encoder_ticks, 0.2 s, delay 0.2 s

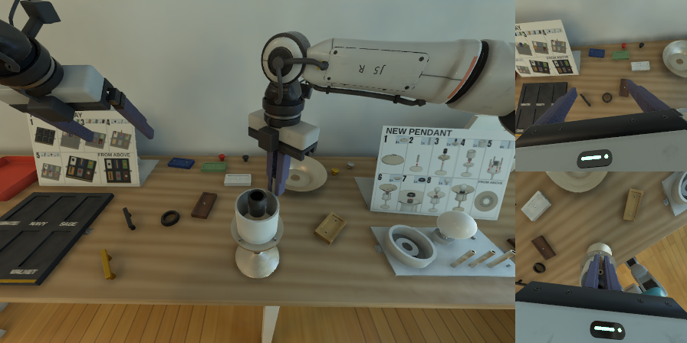R joints 110 17 -96 85 -71 92 112, 467 -43 238, 0 0 -100, -71 -71 0, 10. L joints 127 62 -102 111 -95 83 54, 532 312 342, 57 6 -82, 10 -99 0, 120. Torso joints 397. Base. Head 0 39. Camera 155 0 538, 78 0 -63, 0 -100 0
3297,2240,955,3017,1236,3090,3328,10,3494,2752,885,3305,967,2987,2661,120,397,0,0,2048,2048,2492

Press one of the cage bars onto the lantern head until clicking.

3268,2248,939,3042,1211,3056,3336,0,3494,2752,885,3305,967,2987,2661,120,397,0,0,2048,2048,2492
